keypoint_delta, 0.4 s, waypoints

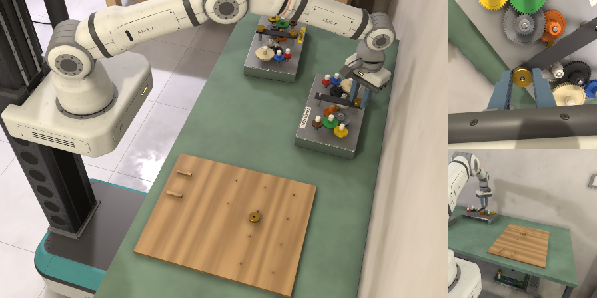R 365 948 982, 0 100 0, -67 0 74, 25. Base. Camera 1893, 0 76 65, 100 0 0

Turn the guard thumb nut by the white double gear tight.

R500498500517501496484501504
